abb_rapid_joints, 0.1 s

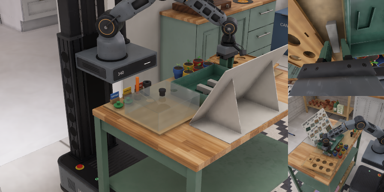R joints -33 50 75 -1 56 35, 527 281 61, -1 0 -100, -3 -100 0, 29. Torso joints 502. Camera 1665 -1309 833, -66 62 -43, 69 73 -1
MoveAbsJ [-33.0,49.6,75.1,-1.1,56.4,35.5], vmax, fine, tool0;
g_MoveTo 29.0;
Set_torso [502.1];

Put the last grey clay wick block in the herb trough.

MoveAbsJ [-33.0,49.9,74.7,-1.1,56.5,35.5], vmax, fine, tool0;
